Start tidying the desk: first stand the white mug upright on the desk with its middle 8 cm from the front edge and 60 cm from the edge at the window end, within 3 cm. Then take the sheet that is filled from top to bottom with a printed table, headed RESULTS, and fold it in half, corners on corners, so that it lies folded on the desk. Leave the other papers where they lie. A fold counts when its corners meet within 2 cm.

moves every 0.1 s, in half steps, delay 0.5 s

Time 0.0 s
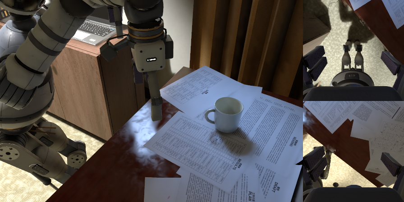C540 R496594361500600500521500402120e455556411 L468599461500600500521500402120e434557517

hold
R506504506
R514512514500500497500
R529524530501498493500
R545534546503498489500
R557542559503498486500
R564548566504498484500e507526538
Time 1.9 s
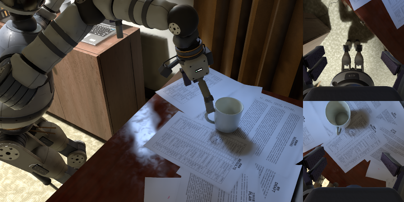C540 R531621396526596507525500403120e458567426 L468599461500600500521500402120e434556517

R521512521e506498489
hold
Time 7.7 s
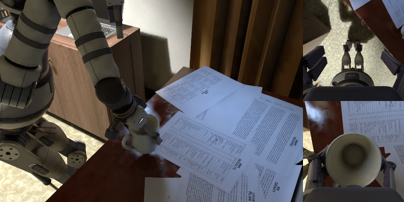C540 R488647388528591531575499434088e445547409 L468599461500600500521500402120e434557517

R485526493e534530503
R494516497499498501500
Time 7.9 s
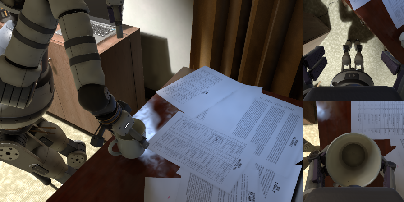C540 R476648383525591533581499441088e446547407 L468599461500600500521500402120e434557517

hold
hold
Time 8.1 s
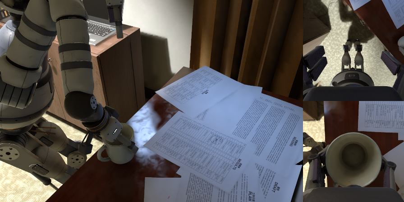C540 R471650381524591534582499443088e448548407 L468599461500600500521500402120e434556517

hold
R500502500500500500532
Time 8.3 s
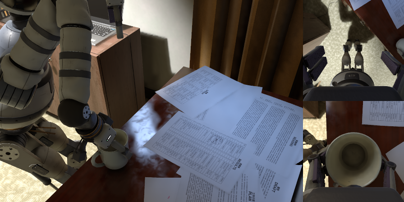C540 R467654380523591534583500444088e454553407 L468599461500600500521500402120e434556517

hold
hold
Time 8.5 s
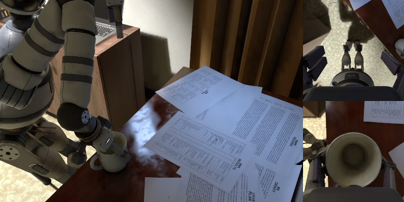C540 R467656379523591534583500444088e455554406 L468599461500600500521500402120e434556517

hold
hold
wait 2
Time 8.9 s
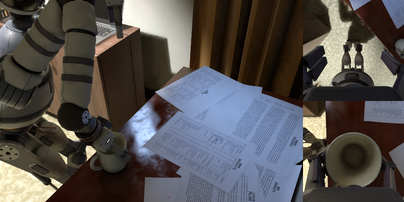C540 R467656379523591534583500444088e455554407 L468599461500600500521500402120e434556517

hold
R500498500
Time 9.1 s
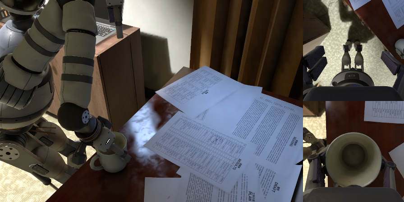C540 R467656379523591534583500444097e455554407 L468599461500600500521500402120e434557517

R499486499
R499470499
